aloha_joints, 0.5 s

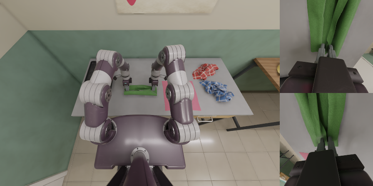R joints -9 60 -4 98 4 42 -84, 439 -122 827, -27 0 -96, 96 -1 -27, 14. L joints -9 47 25 77 4 47 -84, 443 114 821, -27 -1 -96, -96 1 27, 14. Torso joints 703. Base. Head 0 62. Camera 8 0 1560, 47 0 -88, 0 -100 0
[-0.165, 0.815, 0.444, 1.340, 0.071, 0.813, -1.467, 0.15, -0.152, 1.038, -0.073, 1.704, 0.062, 0.736, -1.462, 0.15, 0.703, 0.000, 0.000, 0.000, 0.001, 1.083]

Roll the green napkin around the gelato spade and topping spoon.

[-0.165, 0.758, 0.449, 1.374, 0.062, 0.784, -1.461, 0.19, -0.152, 0.989, -0.074, 1.737, 0.054, 0.709, -1.456, 0.18, 0.704, 0.000, 0.000, 0.000, 0.001, 1.083]
